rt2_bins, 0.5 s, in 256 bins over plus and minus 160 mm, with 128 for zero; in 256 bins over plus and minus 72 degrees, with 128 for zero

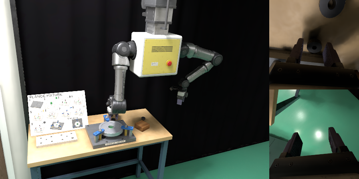R 93 -354 176, 0 0 -100, 64 -76 0, 66. L 250 200 19, 0 0 -100, 0 -100 0, 50. Base. Camera -1324 753 945, 84 -39 -37, -40 -92 7

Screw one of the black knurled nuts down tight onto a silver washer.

0 128 128 128 128 128 128 77 128 128 121 128 128 128 229 128 128 128
